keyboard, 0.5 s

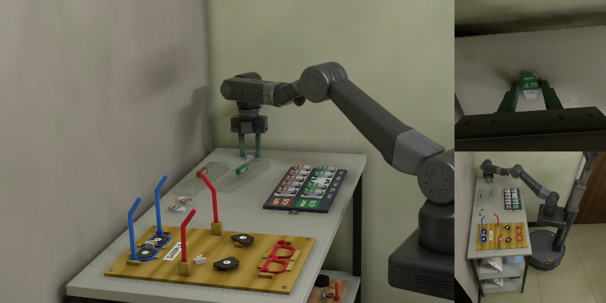R 44 705 2333, 0 100 0, 96 0 -28, 40. Base. Camera 720, -1 29 96, 100 4 0

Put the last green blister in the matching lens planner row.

> x17
